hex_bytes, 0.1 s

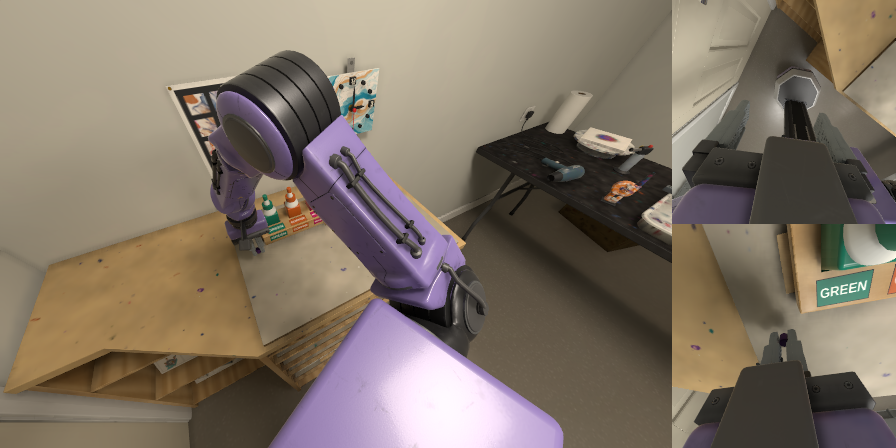R -230 539 382, 0 100 0, 88 0 47, 12. L -368 250 -45, 0 100 0, 62 0 79, 94. Base. Head -52 48. Camera 1479, 0 75 66, 100 0 0

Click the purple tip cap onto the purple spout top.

826924789800800800FF7800800800800800800000800800800800800
